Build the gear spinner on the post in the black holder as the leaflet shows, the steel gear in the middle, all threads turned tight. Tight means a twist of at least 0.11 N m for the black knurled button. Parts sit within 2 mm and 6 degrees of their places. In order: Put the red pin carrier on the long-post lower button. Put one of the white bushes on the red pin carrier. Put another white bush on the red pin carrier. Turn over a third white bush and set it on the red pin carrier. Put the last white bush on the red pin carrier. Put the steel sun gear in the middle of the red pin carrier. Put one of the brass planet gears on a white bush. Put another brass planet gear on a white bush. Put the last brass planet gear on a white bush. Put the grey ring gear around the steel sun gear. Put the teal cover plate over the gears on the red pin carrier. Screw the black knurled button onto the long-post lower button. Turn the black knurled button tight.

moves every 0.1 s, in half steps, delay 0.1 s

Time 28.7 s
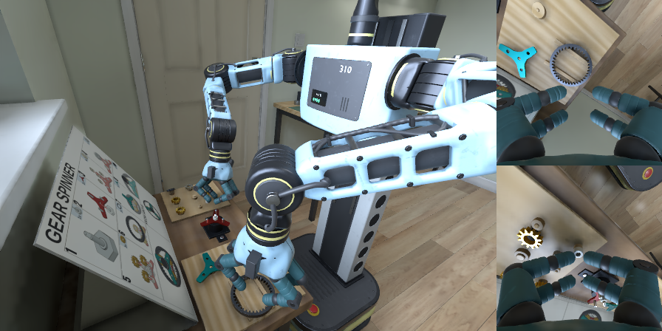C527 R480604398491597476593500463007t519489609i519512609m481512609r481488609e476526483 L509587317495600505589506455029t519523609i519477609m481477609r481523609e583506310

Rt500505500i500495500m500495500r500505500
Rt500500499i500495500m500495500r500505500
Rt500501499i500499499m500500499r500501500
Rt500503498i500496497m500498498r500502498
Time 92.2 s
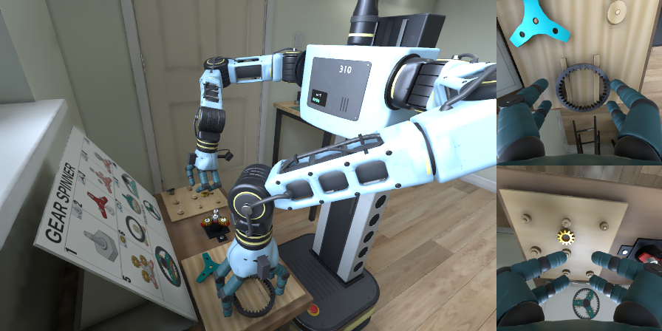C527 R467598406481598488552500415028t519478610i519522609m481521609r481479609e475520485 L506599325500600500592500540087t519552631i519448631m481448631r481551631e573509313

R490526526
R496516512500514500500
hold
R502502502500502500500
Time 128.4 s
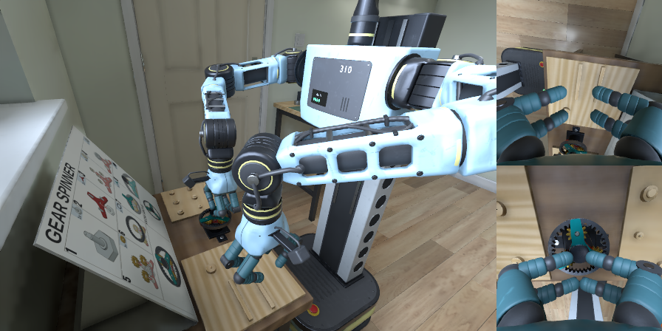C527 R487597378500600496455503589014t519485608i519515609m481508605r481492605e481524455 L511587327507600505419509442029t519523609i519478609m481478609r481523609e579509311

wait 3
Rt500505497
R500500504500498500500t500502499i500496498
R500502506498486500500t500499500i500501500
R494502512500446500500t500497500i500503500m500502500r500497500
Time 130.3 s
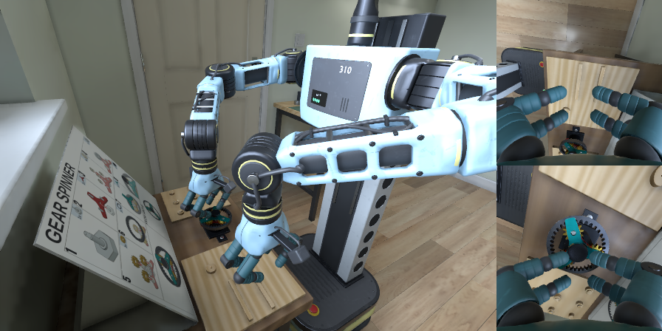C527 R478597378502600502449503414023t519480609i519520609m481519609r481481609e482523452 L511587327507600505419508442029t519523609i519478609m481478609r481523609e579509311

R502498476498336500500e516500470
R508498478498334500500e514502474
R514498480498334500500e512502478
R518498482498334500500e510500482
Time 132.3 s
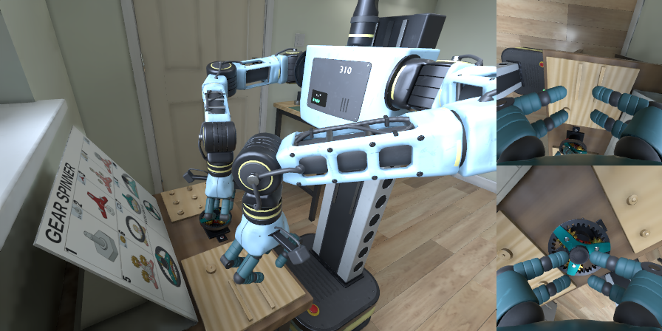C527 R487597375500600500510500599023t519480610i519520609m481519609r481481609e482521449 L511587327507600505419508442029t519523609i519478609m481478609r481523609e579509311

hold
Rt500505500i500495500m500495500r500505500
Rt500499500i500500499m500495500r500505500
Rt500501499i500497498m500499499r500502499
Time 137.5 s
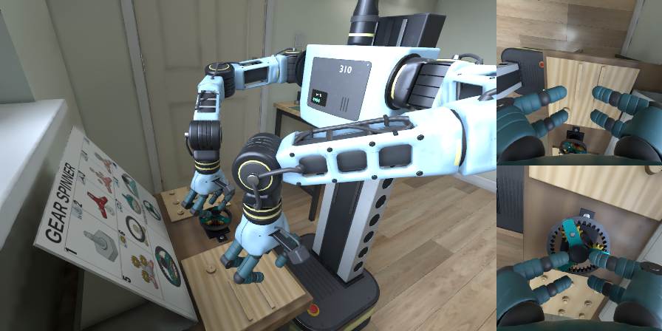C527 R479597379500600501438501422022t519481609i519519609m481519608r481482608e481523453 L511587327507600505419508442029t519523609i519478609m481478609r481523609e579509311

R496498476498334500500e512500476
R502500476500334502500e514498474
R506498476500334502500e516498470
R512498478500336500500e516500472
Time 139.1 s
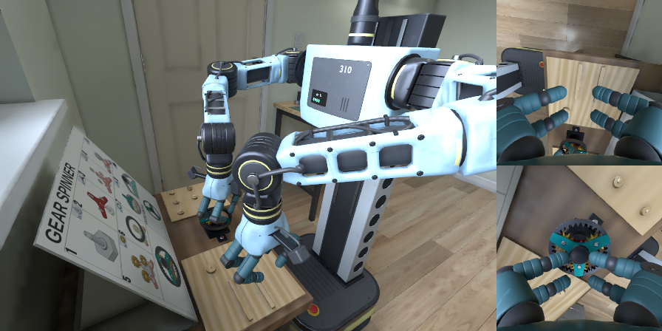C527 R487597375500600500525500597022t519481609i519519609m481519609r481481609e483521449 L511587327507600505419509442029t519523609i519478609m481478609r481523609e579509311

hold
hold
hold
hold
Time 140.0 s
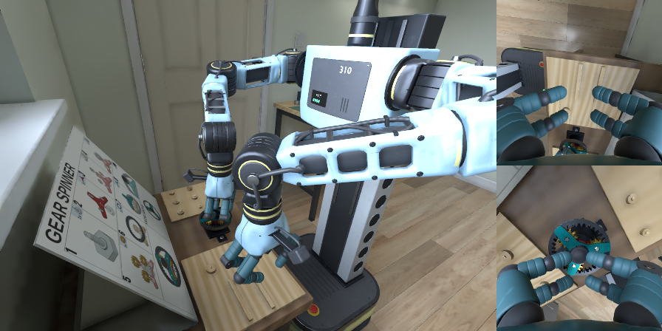C527 R487597375500600500512500599015t519485609i519516609m481515609r481485609e483521449 L511587327507600505419508442029t519523609i519478609m481478609r481523609e579509311

Rt500504498i500495497m500496497r500504497
Rt500506497i500492496m500495496r500505496
hold
R502500502500508500500i500491495
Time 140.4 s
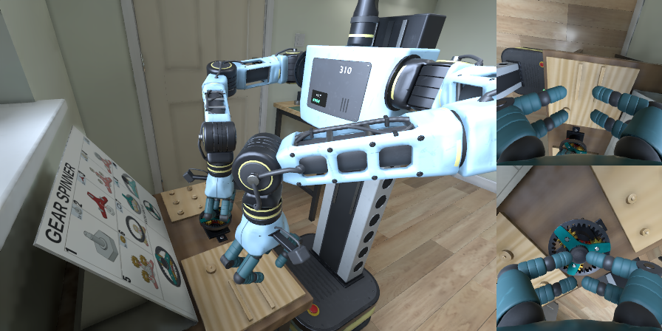C527 R487597375500600500512500599015t519485609i519516609m481509606r481491606e483521449 L511587327507600505419508442029t519523609i519478609m481478609r481523609e579509311

R500502496500548500500
R496502488500596500500
R492502484500634500500
R486500482498656500500e510506484
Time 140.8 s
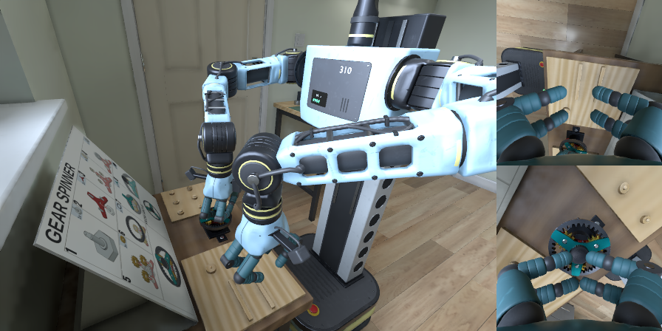C527 R487597374500600500538500592015t519485609i519516609m481508605r481492605e483522448 L511587327507600505419508442029t519523609i519478609m481478609r481523609e579509311

R482500484498664500500e510504484
R478500488498666500500e508502486
R476502494500666500500e508504488
R474502498500666500500e504504498
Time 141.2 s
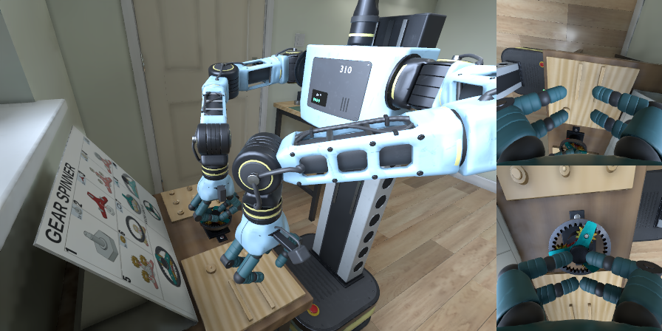C527 R484597372500600500595500532015t519485609i519516609m481508605r481492605e484522446 L511587327507600505419508442029t519523609i519478609m481478609r481523609e579509311

R474502504500666500500e500504502
R474500510500666502500e498504504
R476500516500666502500e494502512
R478500520500666502500e492502516
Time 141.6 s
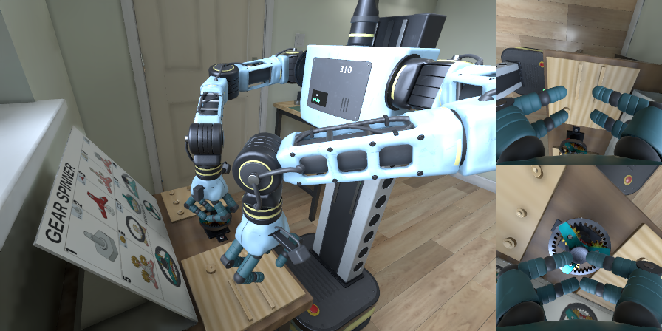C527 R480597372500600500579500438015t519485609i519516609m481508605r481492605e484523446 L511587327507600505419508442029t519523609i519478609m481478609r481523609e579509311

R484502524498666500500e488502520
R488502526498666500500e488504522
R494502528500666500500e488498526
R500502528500666500500
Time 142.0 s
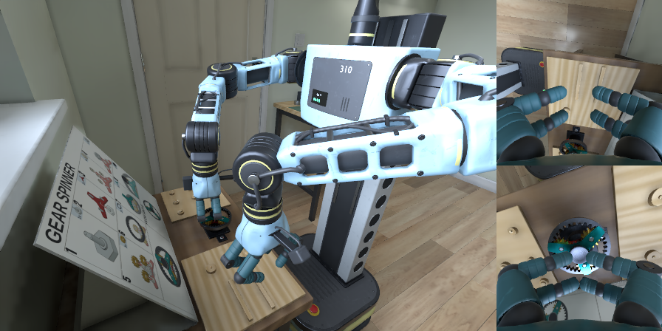C527 R478597375500600500514500401015t519485609i519516609m481508605r481492605e483523449 L511587327507600505419508442029t519523609i519478609m481478609r481523609e579509311

R506502528500666500500
R512502526500666500500
R516502524500666500500e492502518
R520502518500666500500e496502510
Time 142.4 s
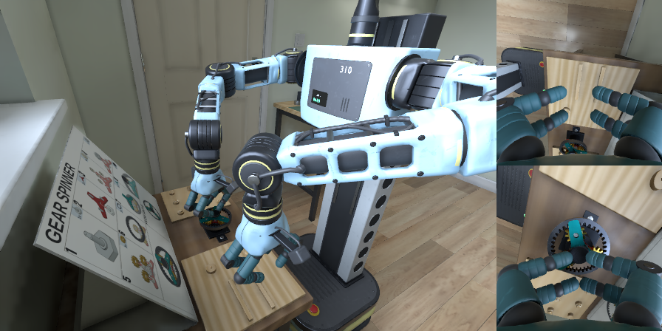C527 R480597379500600500433500426015t519485609i519516609m481508605r481492605e481523453 L511587327507600505419508442029t519523609i519478609m481478609r481523609e579509311

R522502514500666500500e498502506
R524502508500666500500e500504502
R524502504500666500500e502508496
R524502498500666500500e504508492
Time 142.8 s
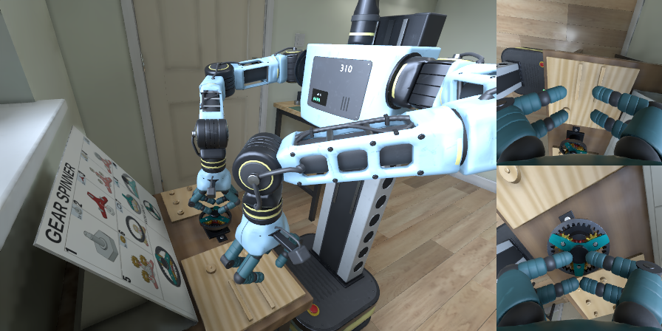C527 R483597380500600500400500505015t519485609i519515609m481508605r481492605e480523455 L511587327507600505419508442029t519523609i519478609m481478609r481523609e579509311

R522502492500666500500e506508490
R520502488500658500500
R514500490500618498500
R508500496500570498500
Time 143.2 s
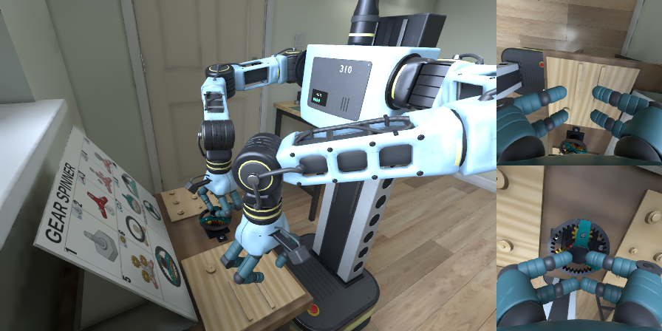C527 R486597379500600500438500579015t519484609i519515609m481508605r481492605e481524453 L511587327507600505419508442029t519523609i519478609m481478609r481523609e579509311

hold
hold
R502502504500504500500
hold
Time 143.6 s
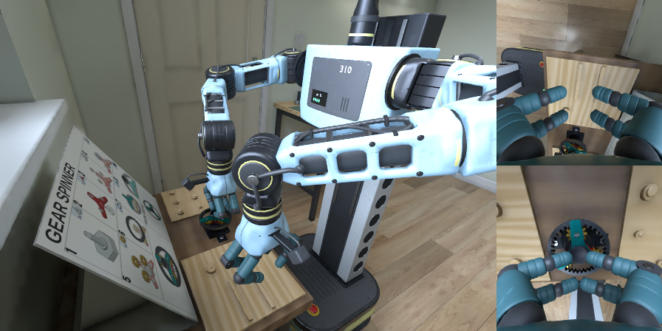C527 R487597378501600500456500590015t519484609i519515609m481508605r481492605e481525453 L511587327507600505419509442029t519523609i519478609m481478609r481523609e579509311

hold
hold
R500498502500500500500
hold
hold
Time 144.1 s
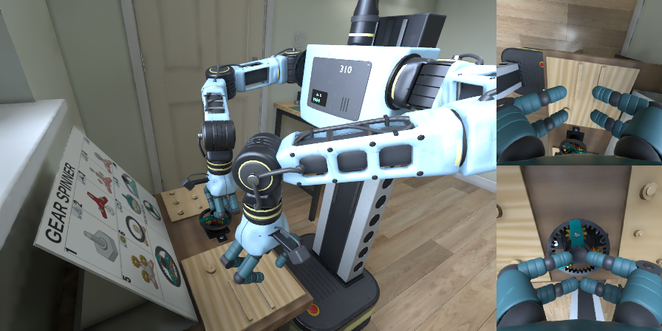C527 R487597378500600500457500590015t519484609i519515609m481508605r481492605e482525453 L511587327507600505419508442029t519523609i519478609m481478609r481523609e579509311

hold
R502500504500496500500t500505497i500493496
R500502506500486500500t500502499i500497498
R496502512500444500500t500499500i500501500m500501500r500499500
R490502516500400500500t500497500i500503500m500503500r500497500
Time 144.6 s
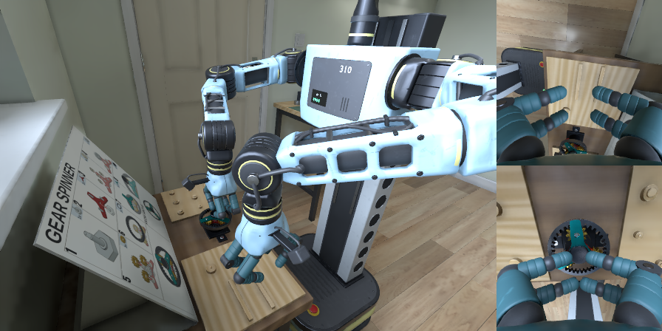C527 R487597378500600500453500589015t519484609i519515609m481508605r481492605e482525452 L511587327507600505419508442029t519523609i519478609m481478609r481523609e579509311

R484502518500364500500t500495500i500505500m500505500r500495500e494494512
R480500516500346500500e494488512
R476498512500338500500i500502500
R476498506500336500500
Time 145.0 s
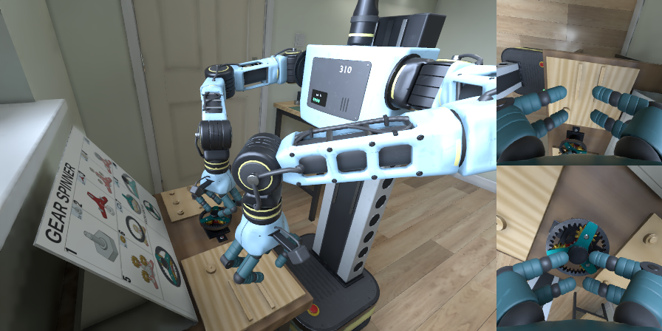C527 R484598380500600500408500539024t519480609i519519609m481512605r481488605e481524454 L511587327507600505419509442029t519523609i519478609m481478609r481523609e579509311

R476498502500334500500t500501500m500504502r500496502
R476498496500334500500m500505503r500495503e504498492
R478498490500334500500m500505503r500495503e506496486
R480498484500334500500m500504502e508494482
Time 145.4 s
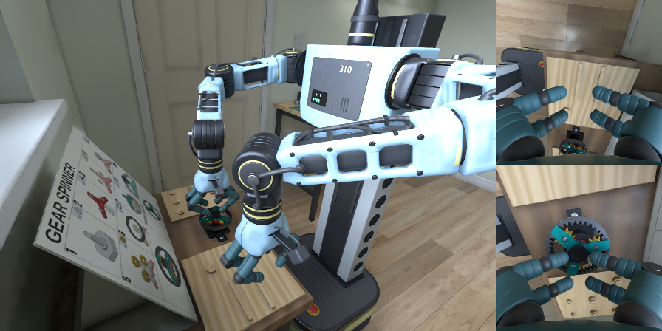C527 R480597380500600501416500445023t519480609i519520609m481517607r481483607e481523454 L511587327507600505419508442029t519523609i519478609m481478609r481523609e579509311

R484500482500336500500e510498476
R490500478500336500500m500502501r500498501e512498476
R496498476498336500500m500501501
R502498476498334500500r500499501
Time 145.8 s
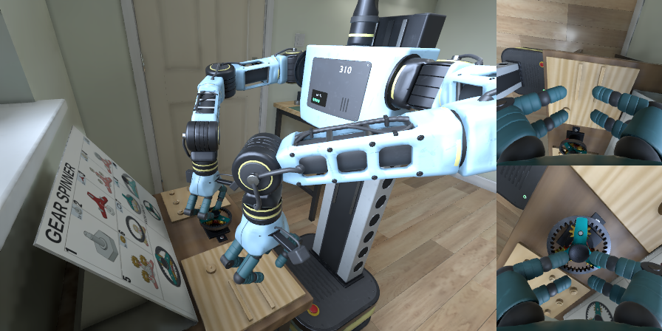C527 R478598377500600501477501403023t519480609i519520609m481519608r481481608e482523451 L511587327507600505419508442029t519523609i519478609m481478609r481523609e579509311

R508498476498334500500
R512500478500334500500e516502472
R518500482500334502500e512498478
R520498486500334502500e510494484
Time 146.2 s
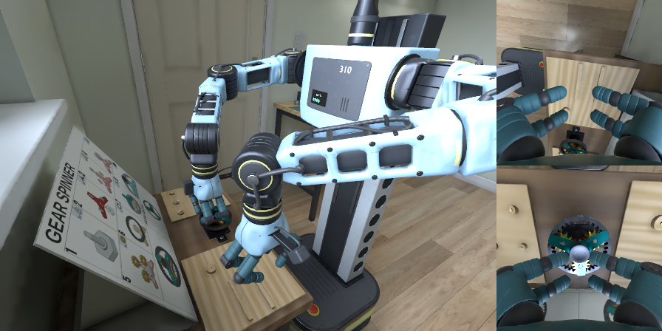C527 R479598373500600500560500420023t519480609i519520609m481520609r481480609e484523448 L511587327507600505419508442029t519523609i519478609m481478609r481523609e579509311

R524498492500334500500e508498486
R526498496500336500500e506500490
R528500502500336500500e502500498
R528500508500336500500e498500504
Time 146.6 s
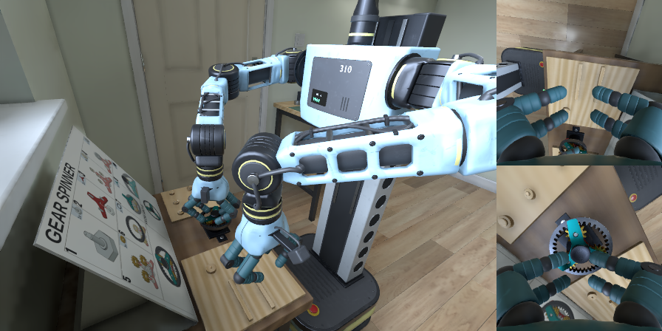C527 R482597371500600500600500495023t519480609i519520609m481520609r481480609e485523446 L511587327507600505419508442029t519523609i519478609m481478609r481523609e579509311

R524498514500334500500e494496510
R522498518500334500500e492494514
R518498522500334500500e490494518
R514498524500344500500e490494518
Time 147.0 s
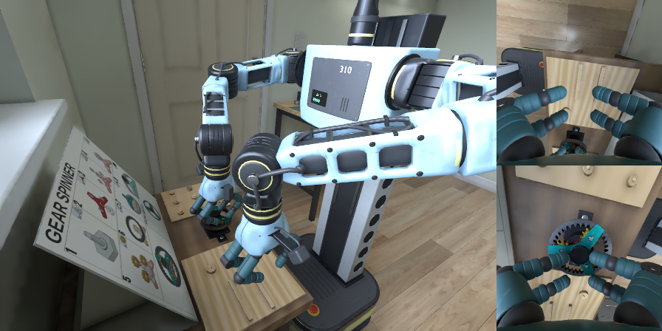C527 R486598373500600500567500574023t519480609i519520609m481520609r481480609e484522447 L511587327507600505419509442029t519523609i519478609m481478609r481523609e579509311

R508498520500384500500
hold
R502500506500470498500
hold
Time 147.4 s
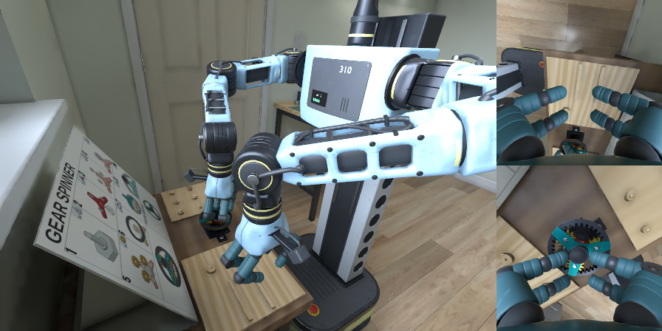C527 R487597375500600500514500599023t519480609i519520609m481520609r481480609e483521449 L511587327507600505419508442029t519523609i519478609m481478609r481523609e579509311

hold
hold
hold
Rt500505500i500495500m500495500r500505500
hold
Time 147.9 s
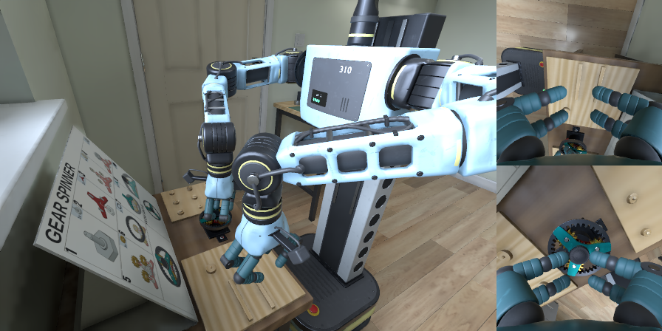C527 R487598375501600500512500599023t519481609i519520609m481519609r481481609e483521449 L511587327507600505419508442029t519523609i519478609m481478609r481523609e579509311

Rt500505500i500495500m500495500r500505500
Rt500499500i500501500m500495500r500505500
Rt500501499i500497498m500498499r500502499
Rt500504498i500494497m500496497r500504497
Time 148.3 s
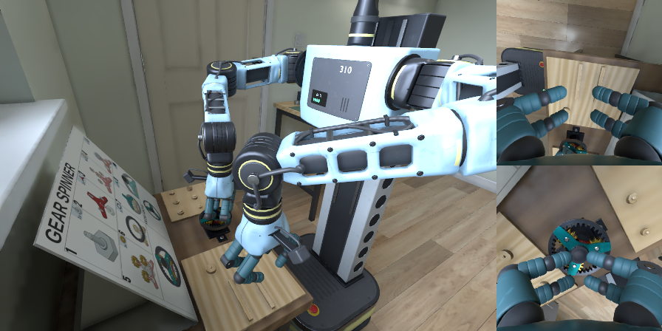C527 R487597375501600500512500599016t519484609i519517609m481513609r481487609e483521449 L511587327507600505419508442029t519523609i519478609m481478609r481523609e579509311

R500500502500508500500i500493497m500496497r500504497
R500500494500548500500t500505498i500493497m500496497r500504497
R496500488500596500500i500492496m500497498r500503498
R492500482500636500500t500506497m500497499r500503499
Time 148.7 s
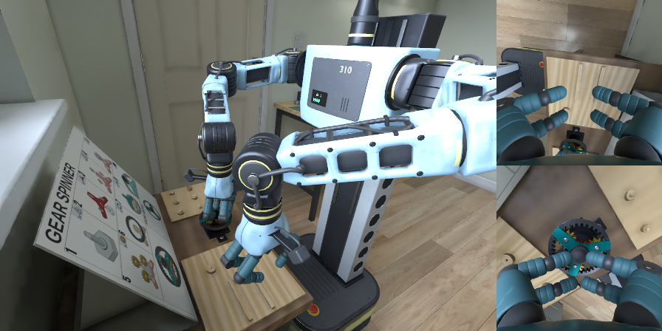C527 R487597375500600500523500597015t519485609i519516609m481509606r481491606e483521449 L511587327507600505419508442029t519523609i519478609m481478609r481523609e579509311

R486502482500656500500i500491495r500502499e512506480
R482502484500664500500e510504484
R478502488500666502500e510502484
R474502494500666502500e506504490
